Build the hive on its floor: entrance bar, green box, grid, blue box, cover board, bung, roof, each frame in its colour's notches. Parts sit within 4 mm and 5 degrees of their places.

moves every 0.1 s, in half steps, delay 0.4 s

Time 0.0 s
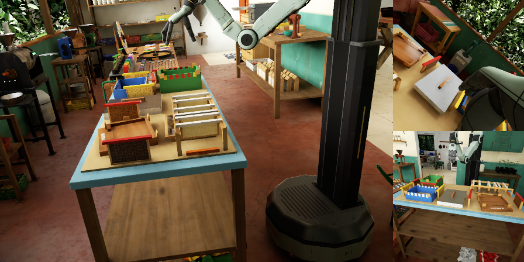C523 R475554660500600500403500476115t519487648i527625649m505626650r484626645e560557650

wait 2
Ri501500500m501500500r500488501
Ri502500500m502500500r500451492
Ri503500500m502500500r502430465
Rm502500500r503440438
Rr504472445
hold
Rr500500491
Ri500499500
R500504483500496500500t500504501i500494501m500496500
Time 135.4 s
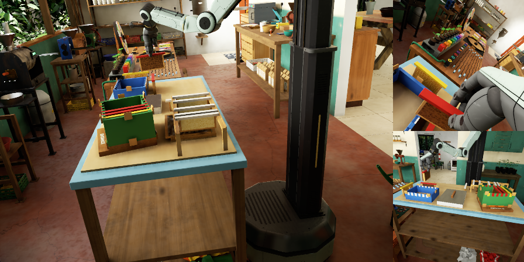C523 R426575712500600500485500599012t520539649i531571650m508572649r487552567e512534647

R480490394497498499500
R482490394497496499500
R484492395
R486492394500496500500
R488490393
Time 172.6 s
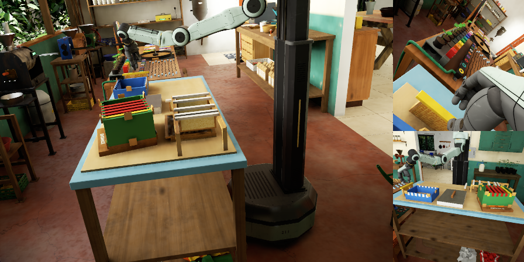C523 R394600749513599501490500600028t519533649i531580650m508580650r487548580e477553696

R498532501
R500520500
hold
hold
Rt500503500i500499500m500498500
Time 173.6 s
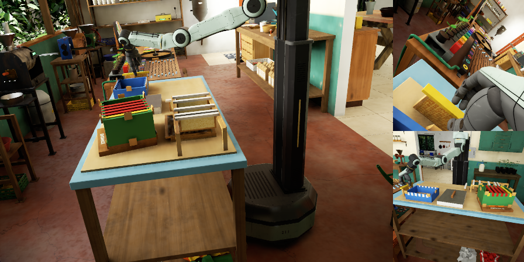C523 R394608749513599501491500600027t519533649i531579650m508580650r487548580e477555696

Rt500499500i500496500m499500500
Rt500504499i500500499m500498499
Rt501509497i499499499m500496498r500501498
Rt501514496i499497499m500494498r500500496
hold
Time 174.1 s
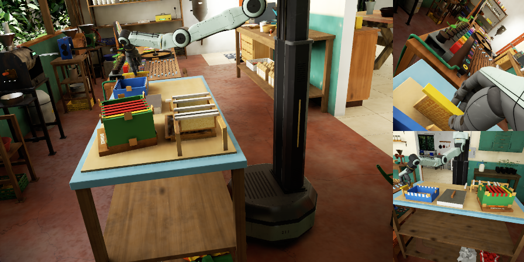C523 R394608749513599501491500600015t519539649i531574650m509573650r487548580e477555696

Rt501511497i499495499r500500496
Rm499494497r500500497
Rr500500497
Rr500501497
R500496500t501513496i500494498m500493497r500501497
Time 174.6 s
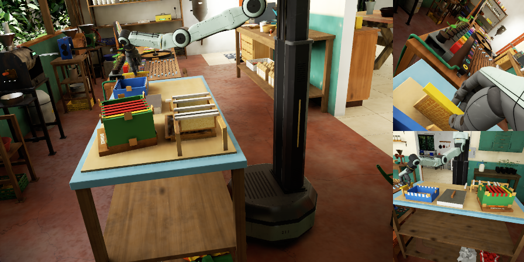C523 R394608749513599501491500600013t520541648i530574650m508573650r487548576e477555696

R500476500t501515495i500493498m500492497r500501497
R500452500t501516495r500501497
R500428500
R500412500r500501498
R499400498
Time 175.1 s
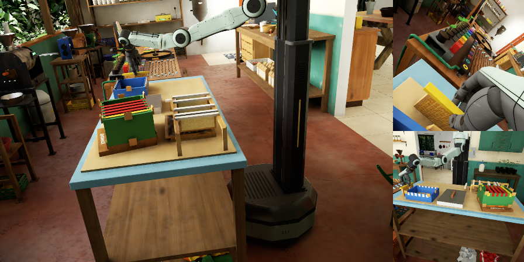C523 R394608749513599501491500600013t520541649i530574650m508573650r487549571e477555696

R500400494500498500500
R498424471500484500500
R497458446500470500500
R496484431499464498500
R494492427499464498500
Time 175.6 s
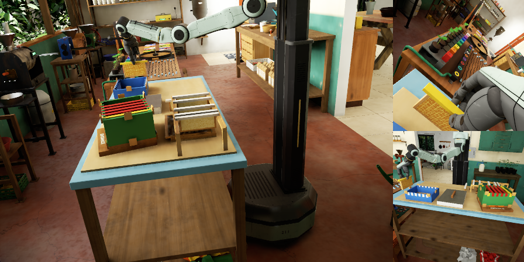C523 R394591749512599501491500600013t520541648i531573650m508573650r487551568e476549696

R495494429500464500500
R497496430500464500500
R497496430499464498500
R497494430497464499500
R497494430498464501500
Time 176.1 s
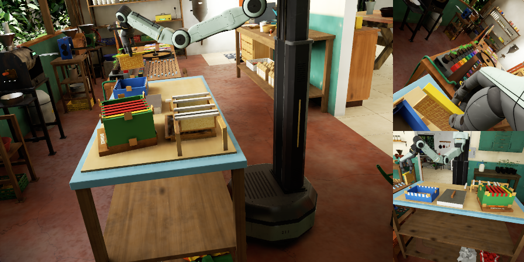C523 R393576735511599504466500594013t520541648i531573650m508573650r487551568e477557690

R500494432500464500500
R500492432500464500500
R499494430499464498500
R499494430497464499500
R501494429498464501500
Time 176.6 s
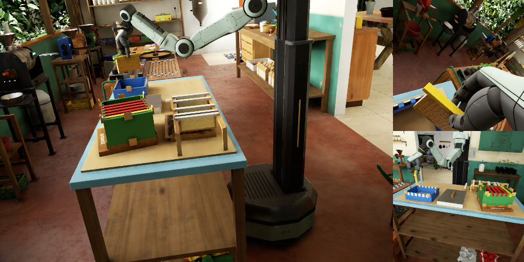C523 R392575716509599508436500577013t520541648i531573650m508573650r487551568e480567682

R505494432500464500500
R504492430500462500500i498492497r500501500
R502494431497464499500
R504494430497464499500
R505494432500464500500
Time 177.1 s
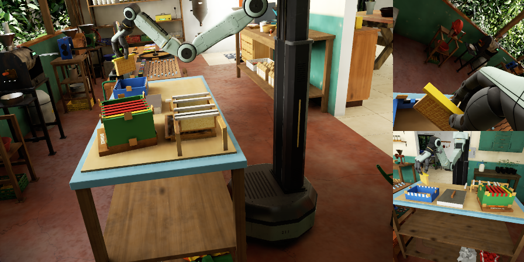C523 R392573697506599511414500550013t520541648i531573650m508573650r487551568e482572676

R506492431500464500500
R506492430497464499500
R506492430497464499500
R506494431498464501500
R508494431498464501500
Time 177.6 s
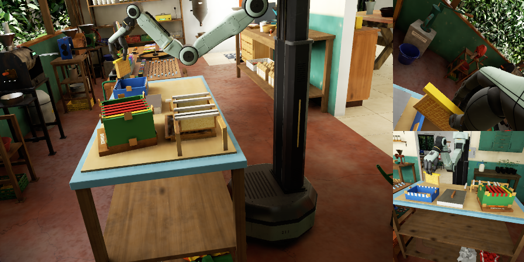C523 R393572678502599513401500517013t519541648i530573649m508573650r487552567e484575670

R509494433500464500500
R509492433500464500500
R509492433497462499500
R509492433497462499500
R511494432500464500500
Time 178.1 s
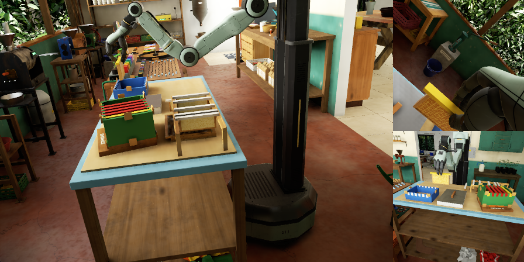C523 R395570658498599512402500482013t519541648i530573649m508573650r487552567e484575665

R513494431500464500500
R511494432498464501500
R511494432497464499500
R512494434499464498500
R513492433500464500500
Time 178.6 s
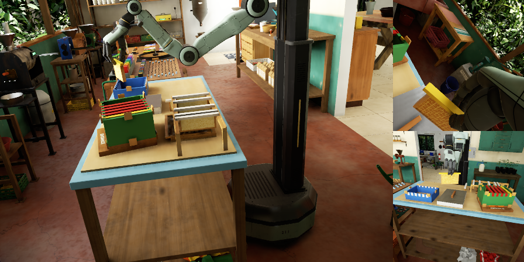C523 R397568639494599511414500449013t519541648i530573649m508573650r487552567e483572660

R515492432498464501500
R515492432498464501500
R514494435498464501500
R514494435499464498500
R516492434499464498500
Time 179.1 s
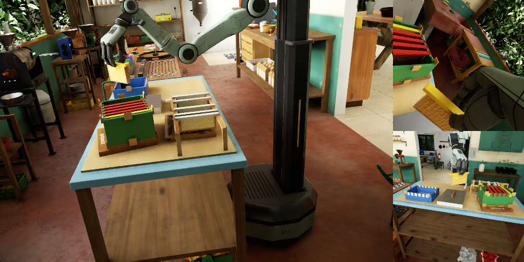C523 R400567622491599509434501425013t519541648i530573649m508573650r487552567e482568654

R516492434498464501500t500515495i499493498m499491496
R516494434498464501500
R517494436500464500500
R519494435500462500500
R519494435498464501500
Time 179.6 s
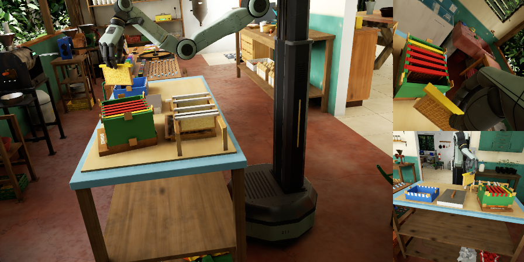C523 R404565604489599505463501407013t519541648i530573649m508573650r487552567e480561647

R519496435498464501500
R519500437500464500500
R518508440499466498500
R515518448498470501500
R510530469498482501500
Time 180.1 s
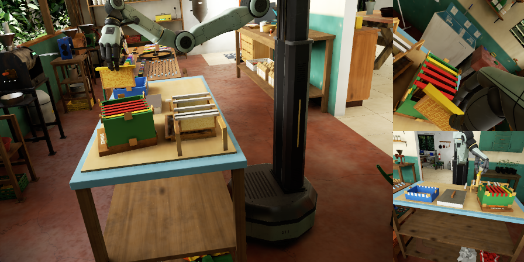C523 R409564583487599500501501400013t519541648i530573650m508573650r487552567e479551638

R503536490
R500524500
R501506502
hold
hold
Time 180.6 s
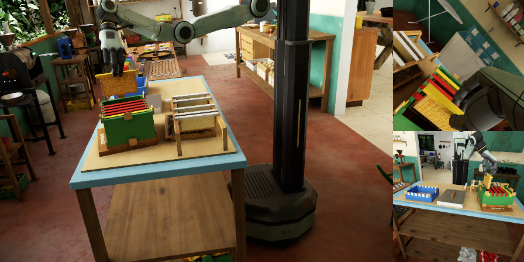C523 R413568569488599497529501404013t519541648i530573650m508573650r487552567e479541631

R501514502500498500500
R503532503500494500500
R503550501
R500560500
R500566500503500501500
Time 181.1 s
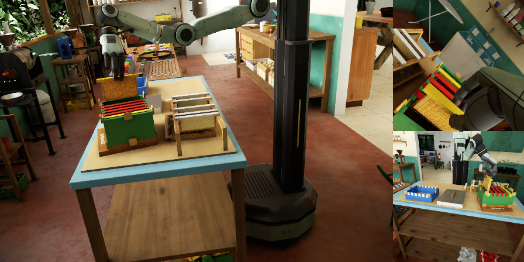C523 R413571569488599497529500404013t519541648i530573650m508573650r487552567e480543631

R500562500505500502500
R501548497507500502500
R501532497507500502500
R502514499
hold
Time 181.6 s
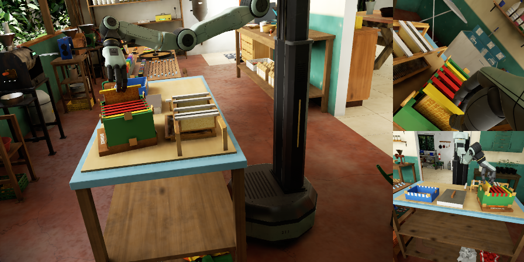C523 R413585569488599497532501405013t519541648i530573650m508573650r487552567e481550632

hold
hold
R498504501500502500500
R496508501502502499500t500511497i500495499m500494498
R497508503t500504499i500498499m500498499
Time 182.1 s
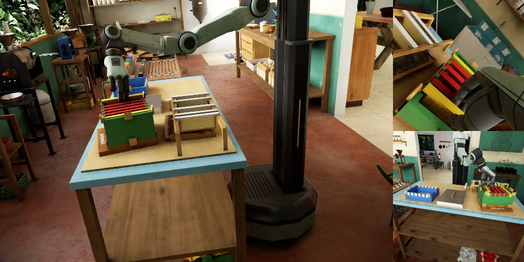C523 R414593569487599501532505405013t519541648i530573650m508573650r487552567e482552631

Rt500499500i500501500m500501500
hold
Rt500499500i500501500
Rt500498500m500500499
Rt500497500i500502500m500502499
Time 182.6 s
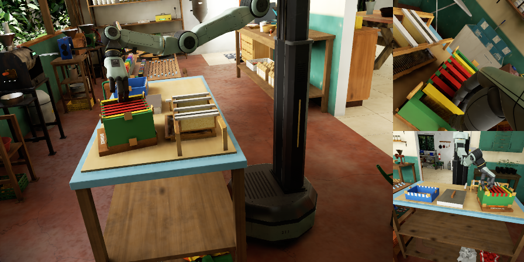C523 R413594569487599502531506405013t519541648i531574650m508573650r487552567e482552631

Rt500496500
Ri499502500
Rt500495501
hold
Rt500495501i500502500
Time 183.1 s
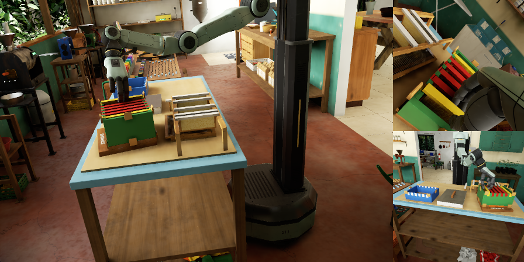C523 R413594569487599502531506405016t519540648i530576650m508576650r487552567e482552631

Rt500494501
Ri501503500
hold
Ri501503501
Rt500494501
R500498500
R500486500
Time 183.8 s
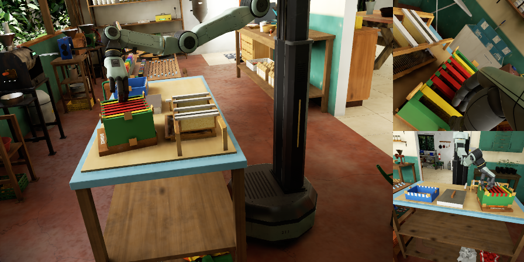C523 R413594569487599502531506405019t519539648i529576649m508577649r487552567e482552631

R500472500i500504501
R500468500t500497501i500500501r500500501
R500472500t500501500i500498500r500498505
R500484500t501503500i500497500r500497508
R500494500r500497508
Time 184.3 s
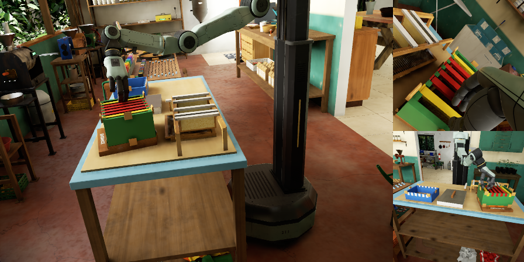C523 R413593569487599502531506405023t519535648i530578650m508577649r487552567e482551631

Rr500499506
Rr500500504
Ri501501500
Rt518508500i502516502m500506503r500500503
Rt546527490i504547497m500523506r500498519
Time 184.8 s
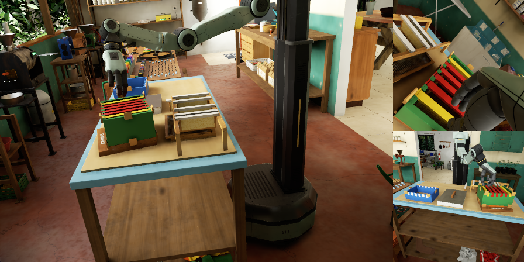C523 R413587569487599502531506405023t519535649i530577650m508577649r487549575e481549630

Rt558549472i503570484m500573497r496529556
Rt542563454i502574466m498588479r492590556
Rt505565447i500543475m497575467r492617521
Rt490542464i500519484m498537474r495596480
Rt489520483i500508491m499514487
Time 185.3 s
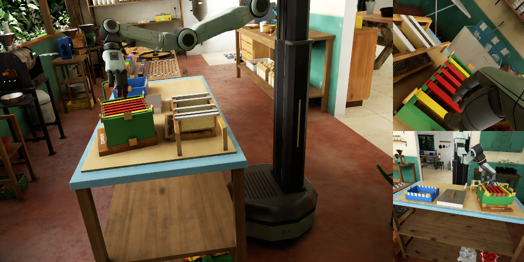C523 R413587569487599502531506405028t540544649i533596652m508585653r487547584e481549630

Rt492506497m500505495
Rr500503496
R500492500t496501501m500501499e501496502
R500478500e501482502
R500464500e500468500
